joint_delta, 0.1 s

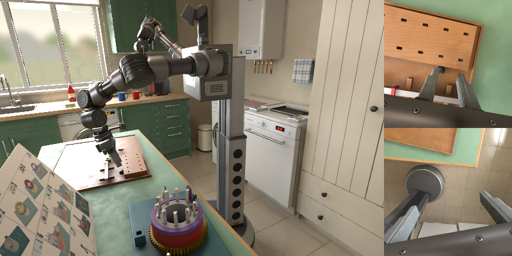R joints -38 146 61 137 -61 31 160, 372 -229 346, 0 0 -100, 50 -87 0, 110. L joints 91 24 -122 67 -74 26 135, 544 303 70, -31 -1 -95, -6 100 1, 33. Torso joints 846. Base. Camera 451 1207 482, -24 -92 -31, -96 27 -4

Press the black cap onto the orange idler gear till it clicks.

R500501501501501500502500 L493491511491500502517500 B500500500
